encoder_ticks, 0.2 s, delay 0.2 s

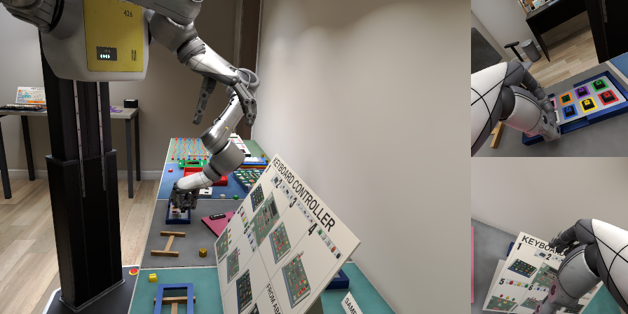R joints 84 58 -83 107 -119 51 -125, 622 -99 355, 5 3 -100, 91 41 6, 104, tips 9 -10 133, 25 112 135, 7 113 135, -11 113 131. L joints 56 26 -89 86 109 -56 -76, 414 0 26, -20 2 -98, 65 75 -12, 0, tips 19 -43 122, 20 -58 123, 7 -47 69, -11 -45 62. Torso joints 904. Base. Camera 1036 -698 480, -51 81 -28, 84 54 6
3005,2712,1108,3262,694,2628,631,104,9,-10,133,25,112,135,7,113,135,-11,113,131,2682,2340,1038,3022,3293,1414,1184,0,19,-43,122,20,-58,123,7,-47,69,-11,-45,62,904,0,0,2048

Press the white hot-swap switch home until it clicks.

3004,2710,1107,3255,698,2624,625,104,9,-10,133,25,112,135,7,113,135,-11,113,131,2690,2304,1020,2966,3303,1391,1185,0,18,-48,120,20,-54,121,7,-47,69,-11,-45,62,904,0,0,2048
